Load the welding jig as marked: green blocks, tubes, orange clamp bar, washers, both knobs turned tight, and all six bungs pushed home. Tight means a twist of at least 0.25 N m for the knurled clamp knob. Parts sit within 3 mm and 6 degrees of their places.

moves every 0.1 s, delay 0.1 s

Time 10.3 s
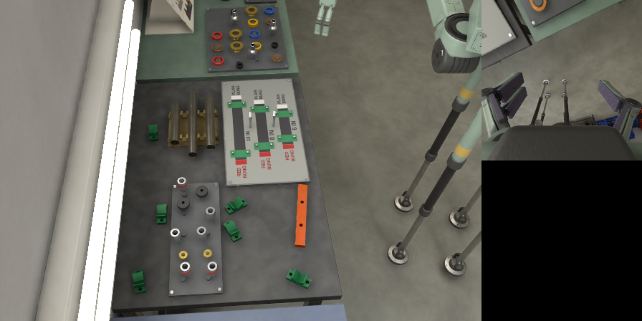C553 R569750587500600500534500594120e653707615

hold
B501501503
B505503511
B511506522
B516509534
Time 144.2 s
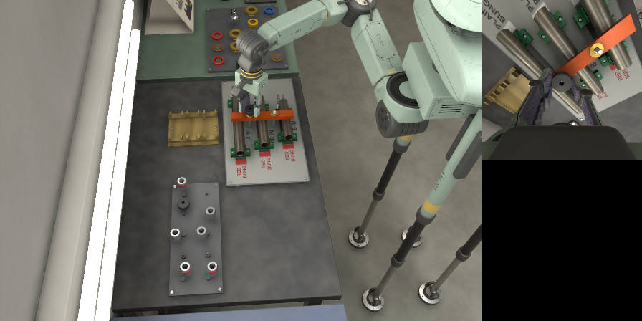C553 R503766503499600500573501432034e581707549

R500500499499559500500e499504501
R500500500499559500500e500501501
R500500500499559500500e500499500
R500500500499559500500e500502501
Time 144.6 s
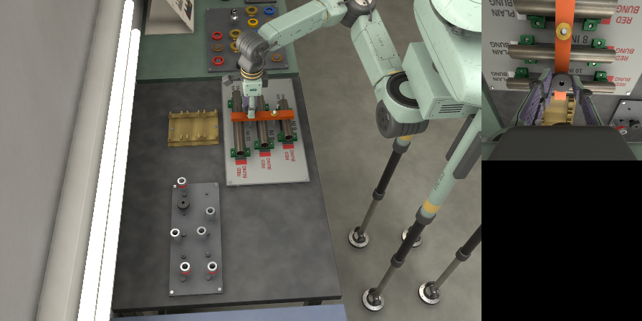C553 R503766503499600501489500401034e581707550

R500500500499559500500
R500500500499561500500e500503501
R500500500499560500500e500500500
R501500500499561500500e500503501
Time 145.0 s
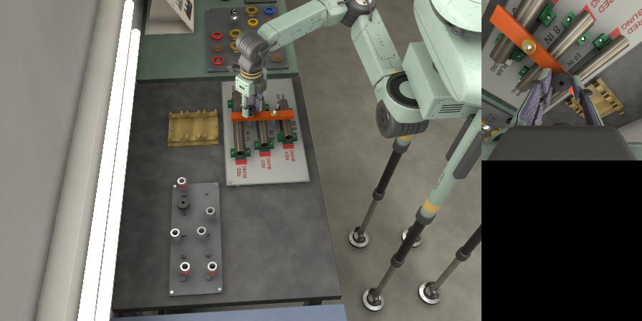C553 R503766503499600500419499441034e581708550

R501500498499559500500e500500500
R500500500500560500500e500498499
R501500499499559500500e499502500
R500500498499557500500
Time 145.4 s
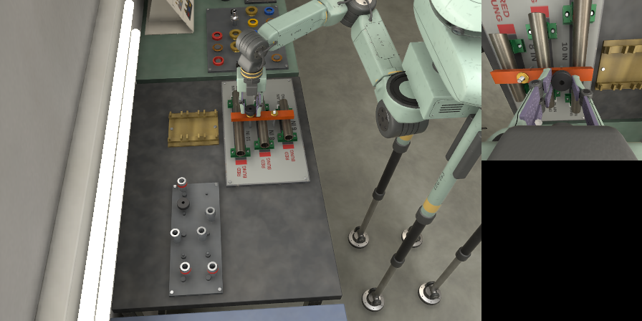C553 R503766503499600500402499518034e581708550

R501500500499550500500e503492498
R501499499499538500500
R500499498499523500500
R499499498
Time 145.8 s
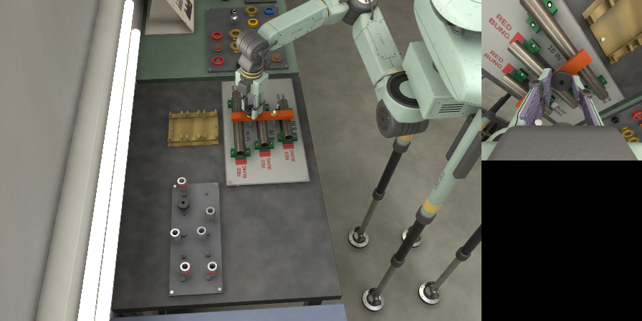C553 R503766503500600500425500566034e582705549

hold
hold
R500500499500501500515
R500500500
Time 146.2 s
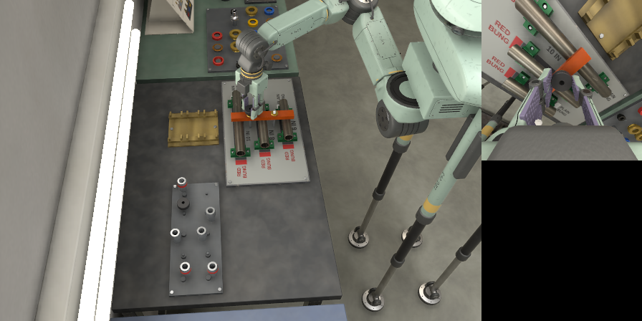C553 R503766503500600500426500567035e582704549

R500499500
R500497500
R498493498500499500500
R495490493500496500500
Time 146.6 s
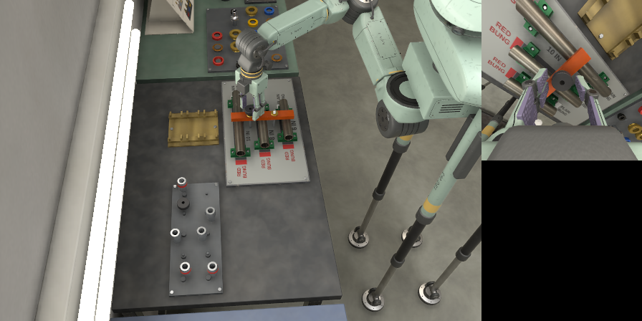C553 R503765503500600500426500567049e581704548

R488486482500491500500
R480485470500486500500
R474490460500482500500
R472500458500480500500
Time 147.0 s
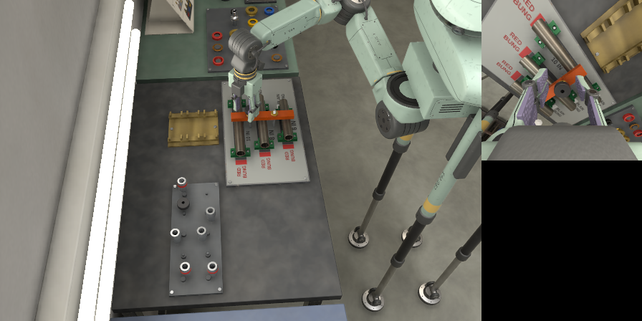C553 R496760492500600500415500553049e570702543

R472506457500480501500e457509480
R471508456500480501500e456511477
R471509456500481500500
R471510455500480500500
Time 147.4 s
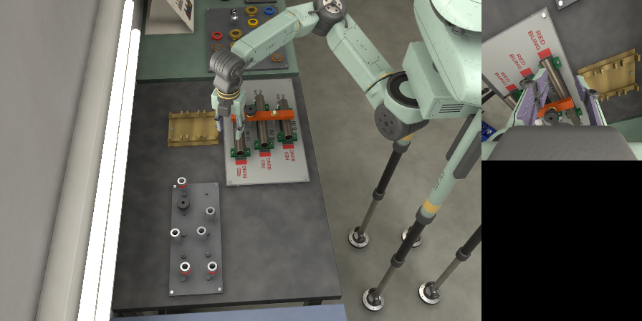C553 R484763474500600500404500527049e552706533

R471510456500480501500
R472509457500480501500
R471509456499480501500
R471509456499480501500
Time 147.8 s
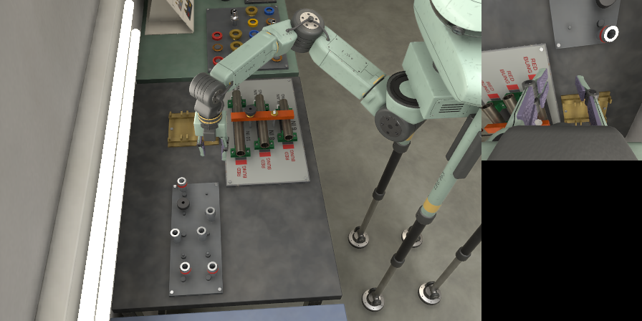C553 R472767456500600500400500498049e537710519

R472510457500481501500
R472510457500481501500
R471511456500480501500
R473513460500481500500
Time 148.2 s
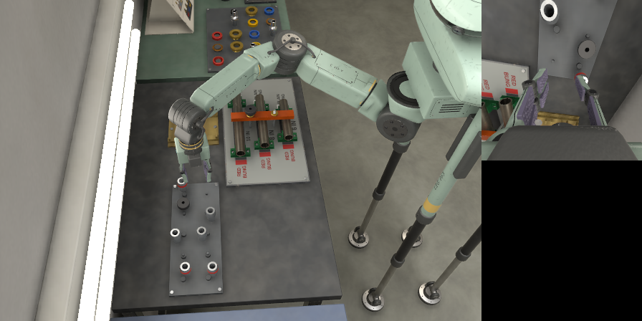C553 R461771438500600500404501471049e525715501

R478511469500485501500
R485509478500490501500
R492504490500495501500
R497501497
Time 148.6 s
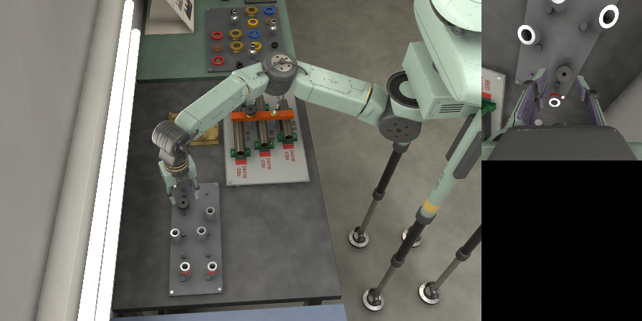C553 R454774428501600501410501456049e520718489

hold
hold
R500507500499500501500
R499515500
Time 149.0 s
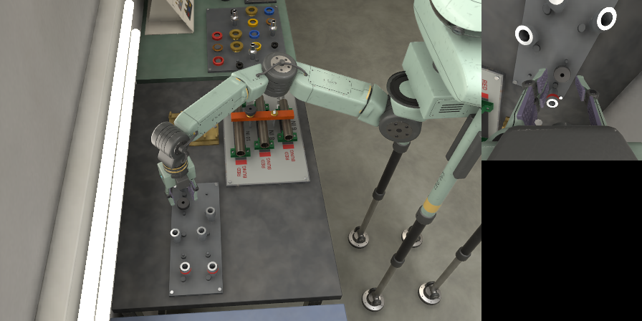C553 R454775428500600500410500456049e520719489

R499520501
R499519500500500500460
R500512500500500500460
R500505500500500500460
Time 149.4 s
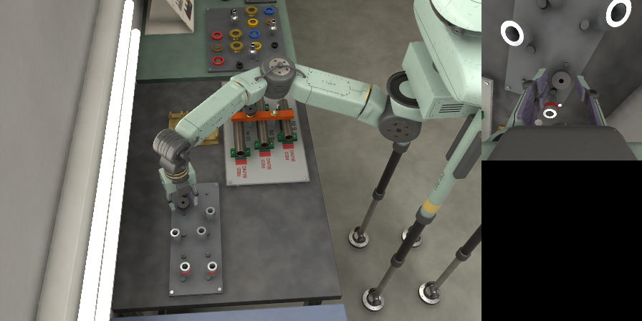C553 R454782428500600500410500456045e520722490

R500501500500501500460
R500500500500501500461
R500500500
hold
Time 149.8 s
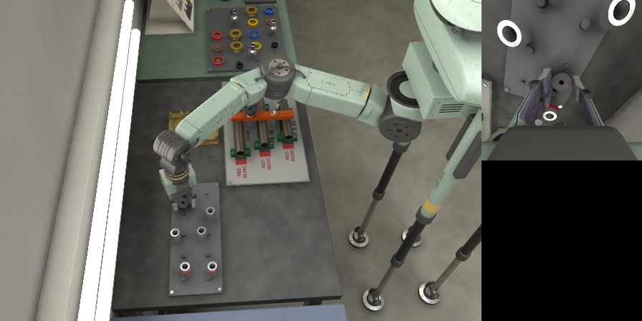C553 R454783428500600500410500456034e520722490

hold
hold
R500494501500499500500
R501486502500498500500
R505473506500493500500
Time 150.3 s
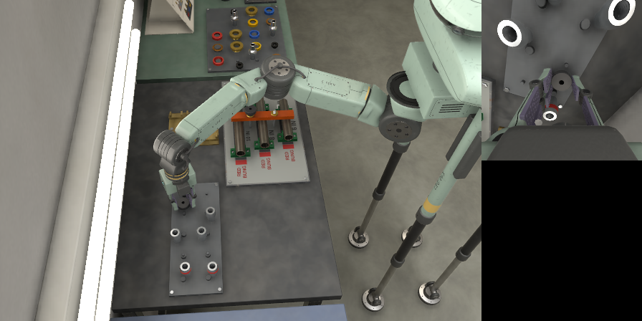C553 R454782428500600500410500456034e520722490

R511466511500488500500
R519467520499484500500
R526476529500482500500
R531484536500480499500e520494544
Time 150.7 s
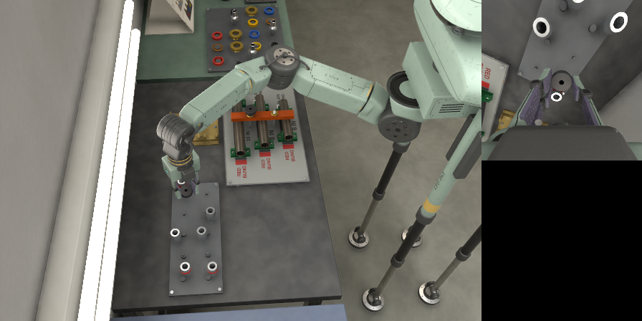C553 R458770432499600499418499443034e523716496

R534489538500480499500e523497545
R535492539500481499500e525499544
R536492540500480499500
R535492539500480499500
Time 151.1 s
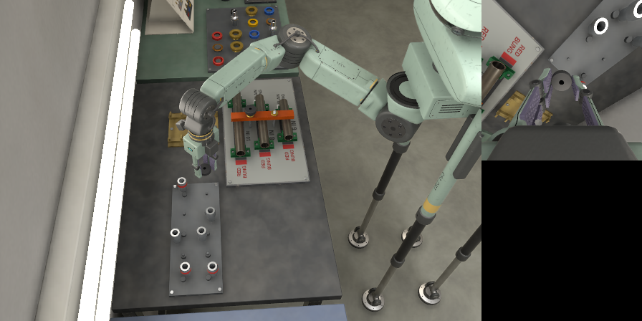C553 R471765448499600499436498423034e533713515

R535492539500480499500
R535492538500481499500
R536492539500480499500
R535492539500480499500
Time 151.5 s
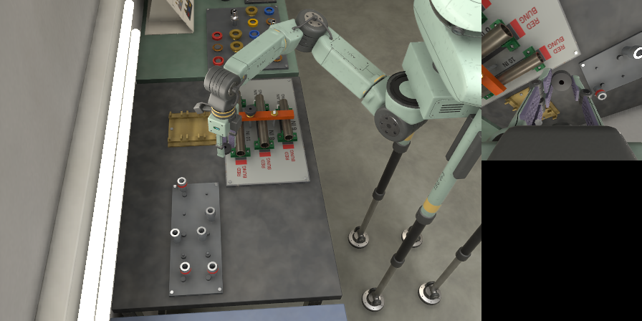C553 R487761465499600499464498407034e550714535

R535492539500481499500
R535492539501481499500e541500526
R535492540501480499500e546494524
R535493540500480499500e548496522
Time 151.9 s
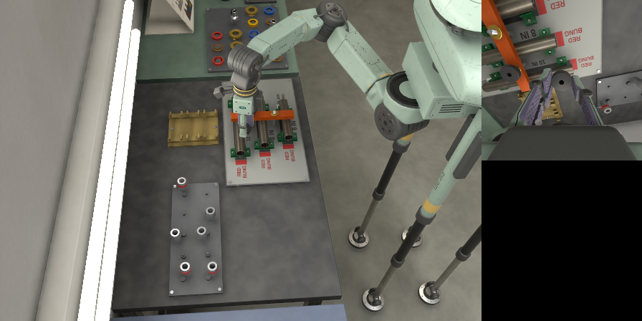C553 R502757481499600499491499400034e567714546

R535497539500480499500e551495519
R535503538500480499500e551501517
R533507536500481499500e550501513
R525509528500485499500e541500509
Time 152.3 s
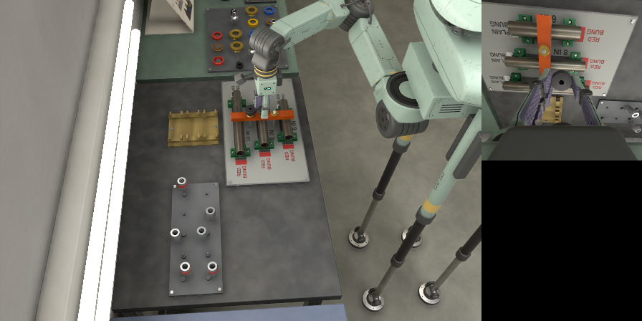C553 R516757497500600499519499402034e588714553

R517508520500490499500e529499505
R508505509500495500500
hold
hold
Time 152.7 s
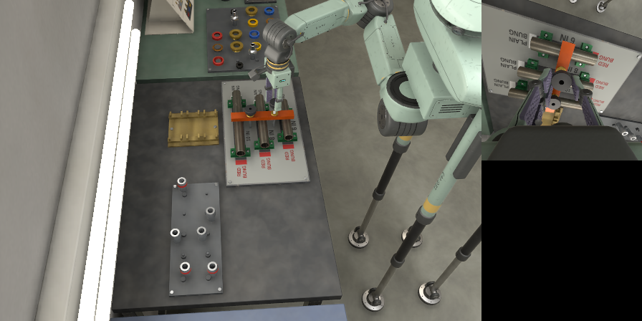C553 R522760504500600499531498405034e596714555

hold
R499502499501500499500
R498505499502500499500
R498508499
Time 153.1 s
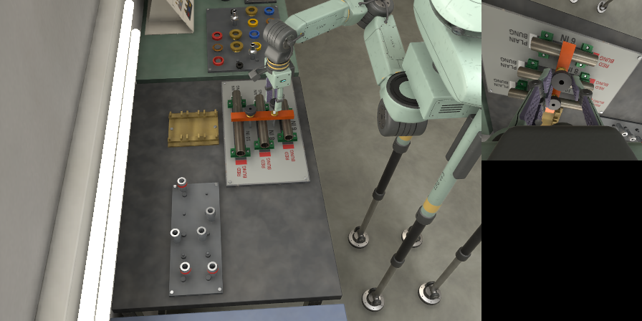C553 R522760504501600499531499405034e595714555

R499509500
R500508500
R500506500
R499505500
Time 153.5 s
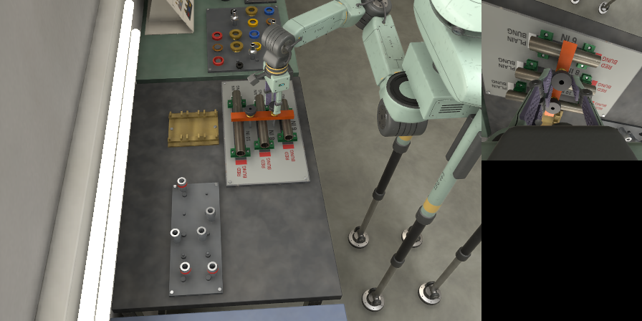C553 R522763504501600500531500405034e594715555

R499502500
R499500500500500500500
hold
R499499500500502500500
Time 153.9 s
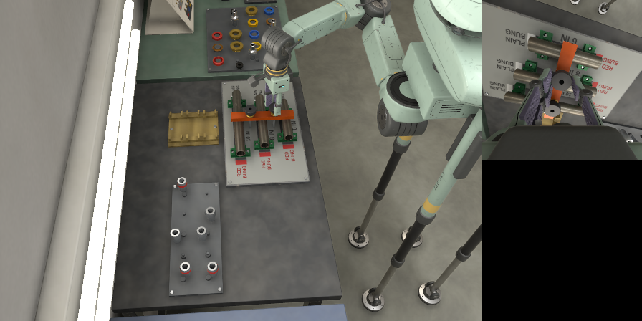C553 R522764504502600500531500405034e594715555

R499499500500511500500
R499499500500523500500
R499499500500536500500
R499499500501544500500
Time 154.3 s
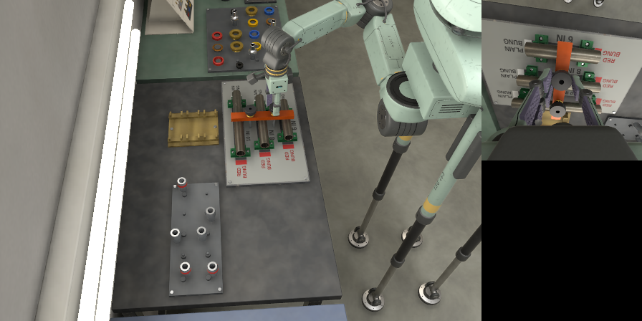C553 R522764504502600500503500400034e595712554

R499499500501550500500
R499499499501551500500e501492497
R499499499501550500500e500497499
R499499499501550500500e499500500
